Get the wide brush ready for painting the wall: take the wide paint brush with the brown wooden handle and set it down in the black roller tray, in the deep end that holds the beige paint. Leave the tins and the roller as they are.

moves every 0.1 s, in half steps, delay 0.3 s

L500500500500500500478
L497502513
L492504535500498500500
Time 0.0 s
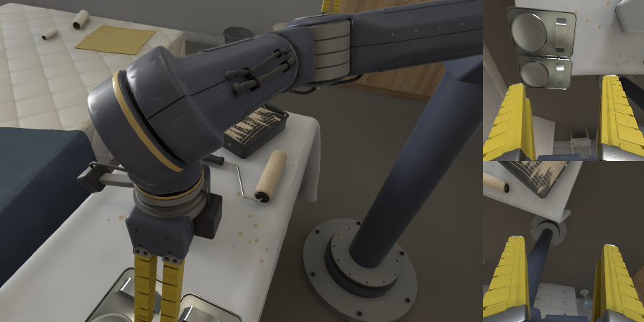C543 R570575503500600500509500600110e593520586 L490599304500600500523500597110e536555376

L485506564
L477508588500496500500
L474510603
L472512612500496498500
L471512616500496498500
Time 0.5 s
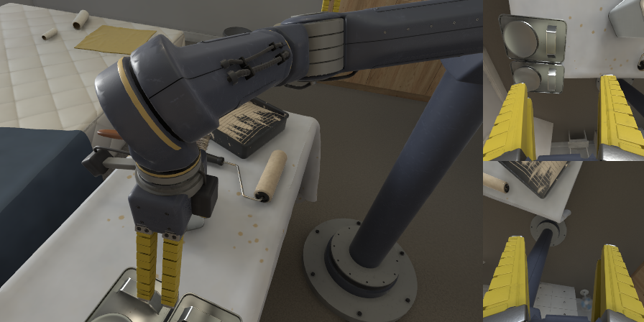C543 R570575502500600500509500600110e593520586 L487600316499600500521500598095e535557386

L472512618502494500500
L471512616502494500500
L471512616
L471514616500496500500
L471512616500496500500
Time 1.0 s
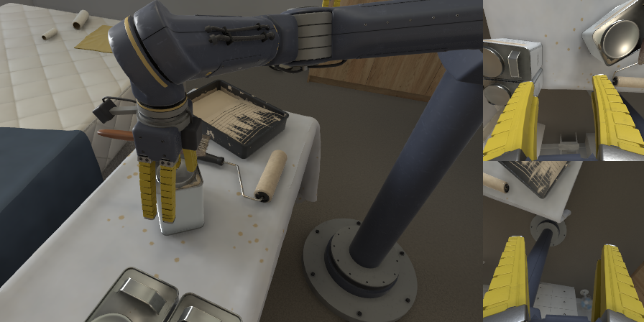C543 R570575502500600500509500600110e593520586 L480603347500600500516500599089e537562409

L471512616502496500500
L471512616502496500500
L474512610500494500500
L476510601
L481508581502498501500
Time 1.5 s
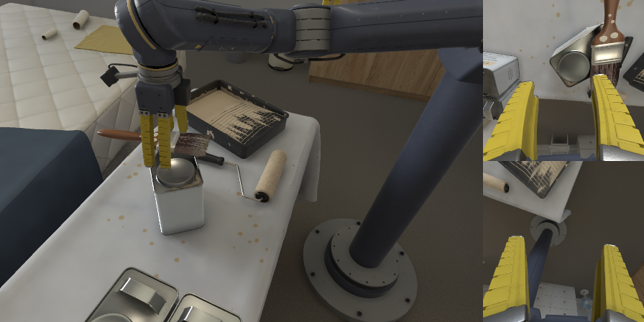C543 R570575502500600500509500600110e593520586 L472606378500600500513500599089e542566425

L487506557502498501500
L492504533
hold
hold
hold
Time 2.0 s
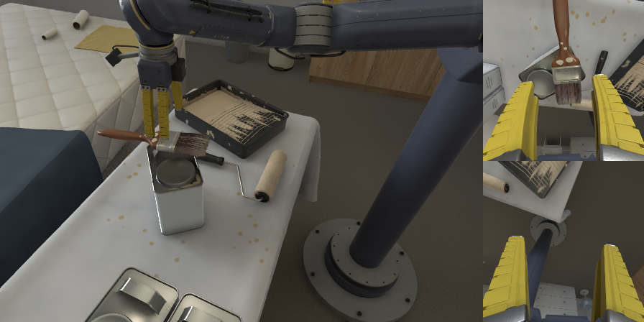C543 R570575503500600500509500600110e593520586 L468608397500600500510500600089e544567432

L500500500
L500506500
L504524499
L505542497500502500500
L505552497e508526500
L504554499500502500500
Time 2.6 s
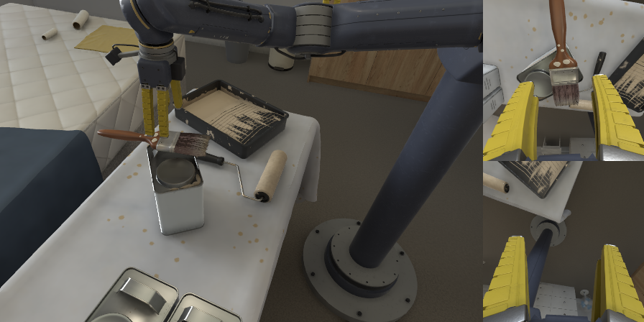C543 R570575503500600500509500600110e594520586 L467609397500600500510500599089e545569431

L502546501
L500534500
L500520498
hold
hold
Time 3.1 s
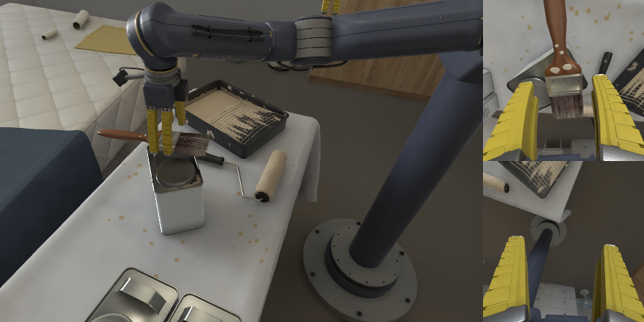C543 R570575503500600500509500600110e594520586 L469622397500600500512500599089e547575431

L500498500500500500460
L500500500500500500460
L500500500500500500460
hold
L500500500500500500460
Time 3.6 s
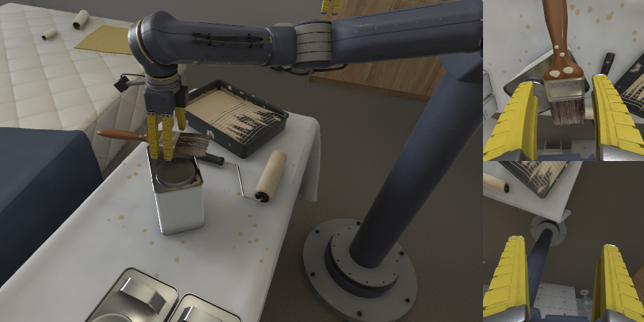C543 R570575503500600500509500600110e593520586 L468623397500600500511500599088e547576430

L500500500500500500460
L500500500500500500490
L500500500500500500490
L500500500500500500490
hold
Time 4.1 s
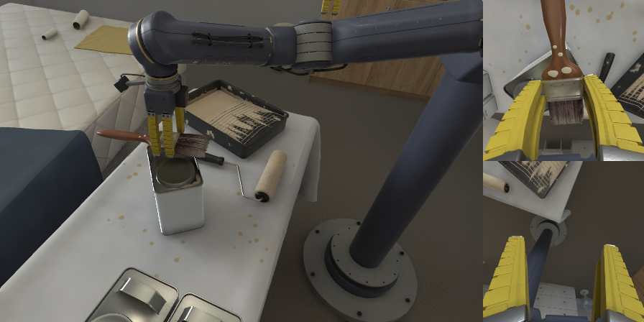C543 R570575503500600500509500600110e593520586 L468623397500600500511500599064e547576430

hold
hold
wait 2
Le503518487
Le504534474
Le504538468
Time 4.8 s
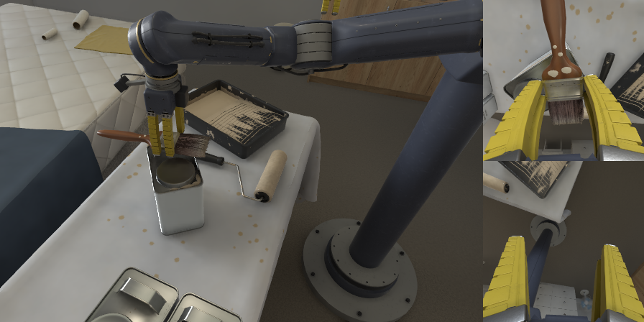C543 R570575503500600500509500600110e593520586 L468623397500600500511500599064e547576430

Le504534466
Le503532464
Le503532462
Le503530460
Le503528456
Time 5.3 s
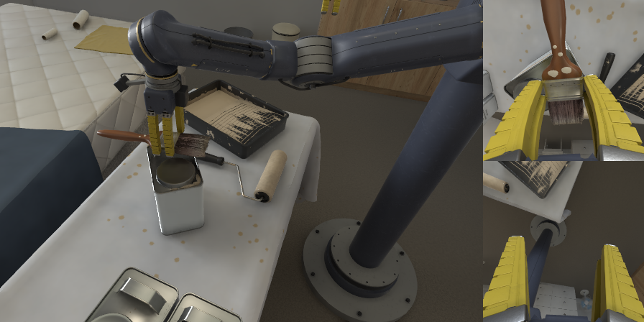C543 R570575503500600500509500600110e594520586 L468623397500600500511500599064e548585423

L500492500e500516467
L500472500e494492493
L500448508502506500500
L503430530502516500500
L508434556502532501500
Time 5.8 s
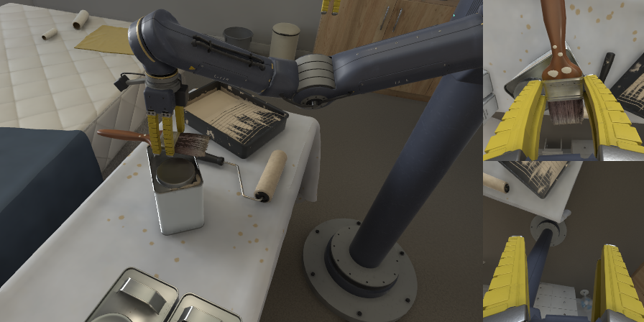C543 R570575502500600500509500600110e594520586 L469621397500600500512500599064e548589415

L513458587504550501500
L519482609507564502500
L520494621507570502500
L520500621507572504500
L518506621508572506500
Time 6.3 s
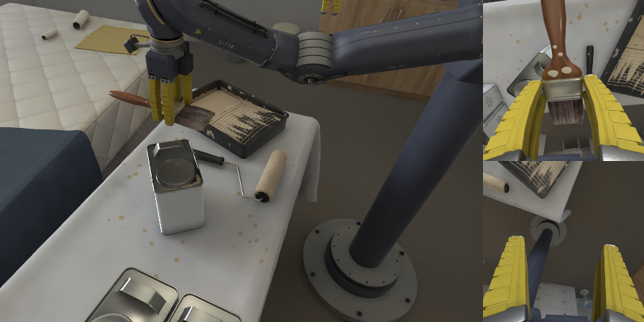C543 R570575502500600500509500600110e593520586 L471609414499600505545496589064e550581431

L519512619508570508500
L519518617508568508500e532518537
L518528615509566510500e528536514
L517540609509564510500e524546498
L517550609509564512500e519548487
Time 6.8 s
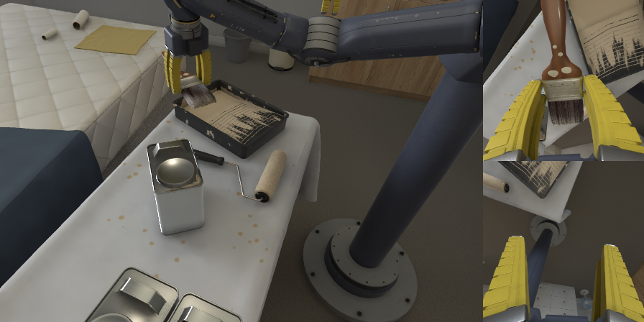C543 R570575503500600500509500600110e593520586 L476611446498599512590496543064e558581448

L516556605509560512500e516548480
L516566599509558512500e514542480
L517572595509556512500e512536483
L516574589509550512500e512526491
L513570579507544513500e515514509
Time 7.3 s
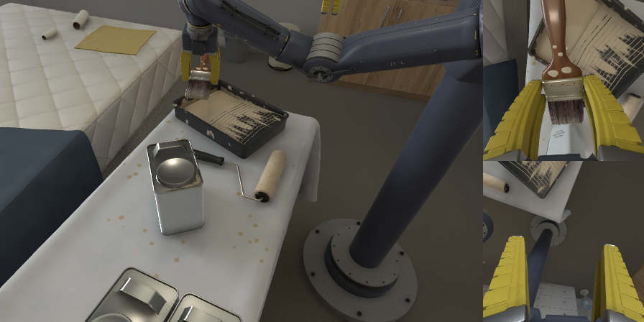C543 R570575502500600500509500600110e593520586 L481624474498598519599505486064e563591445

L511558567507538513500
L507540552506528509500
L503526530503518505500e503500503
L501512512e499504496
hold
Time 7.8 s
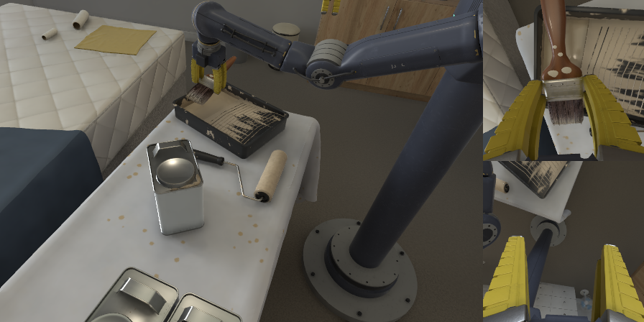C543 R570575503500600500509500600110e593520586 L484640494497597525585515450064e566594448

hold
L500500498500500500500
L500506500
L498526500
L498544500
